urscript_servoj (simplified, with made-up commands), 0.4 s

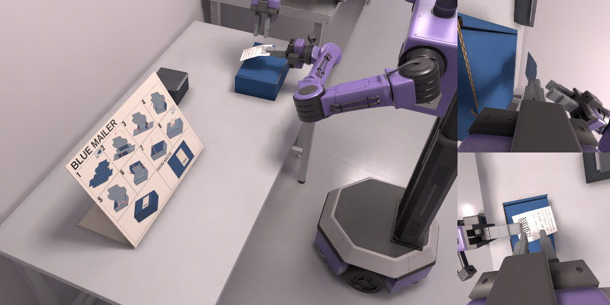R joints 107 19 73 64 -28 -87 -28, 606 -28 196, -2 38 -93, 100 4 0, 26. L joints 70 21 83 109 -52 112 -29, 562 -5 148, 99 3 -11, 11 0 99, 0. Torso joints 710. Base. Camera 171 1344 1060, 27 -65 -72, -93 -38 0
right: servoj([1.8637, 0.3249, 1.2691, 1.1182, -0.4839, -1.5128, -0.4857])
right: rq_move(184)
left: servoj([1.2164, 0.3588, 1.4442, 1.8988, -0.9160, 1.9514, -0.5143])
left: rq_move(254)
set_torso([0.710])
set_base([0.000, 0.000, 0.0000])

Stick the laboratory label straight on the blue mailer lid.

right: servoj([1.8637, 0.3251, 1.2688, 1.1188, -0.4852, -1.5109, -0.4851])
left: servoj([1.2098, 0.2372, 1.3907, 1.8606, -1.0083, 2.1163, -0.5692])
left: rq_move(255)
set_base([0.000, 0.000, -0.0003])
